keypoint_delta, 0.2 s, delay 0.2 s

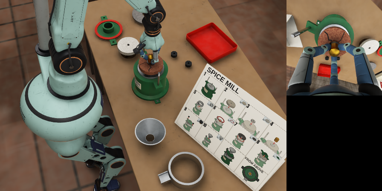R 38 1088 962, 0 100 1, -31 -1 95, 20, tips 0 -18 146, 16 10 146, -15 8 145. Base. Camera 1275, 0 82 58, 100 0 0

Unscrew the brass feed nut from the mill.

R498499501510500528488500472t500520490i480482485m520489487 B500500500
